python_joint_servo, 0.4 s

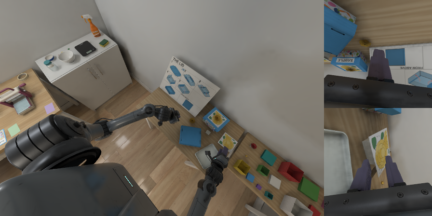R joints -14 2 -4 94 4 -14 91, 523 -231 66, 91 0 -42, 42 0 91, 32. L joints -2 22 -19 112 -38 -62 43, 463 141 122, 52 -21 -83, 40 91 2, 0. Torso joints 646. Base. Camera 202 42 856, 29 28 -92, 71 -71 0
right.servo_j([-0.249, 0.030, -0.077, 1.634, 0.071, -0.253, 1.596])
right.gripper.move(0.032)
left.servo_j([-0.037, 0.387, -0.334, 1.959, -0.664, -1.077, 0.756])
left.gripper.move(0.000)
torso.move(0.646)
base.move(0.000, 0.000, 0.000)

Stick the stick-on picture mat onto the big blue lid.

right.servo_j([-0.195, 0.025, -0.075, 1.564, 0.066, -0.237, 1.598])
left.servo_j([-0.037, 0.387, -0.334, 1.960, -0.665, -1.077, 0.756])
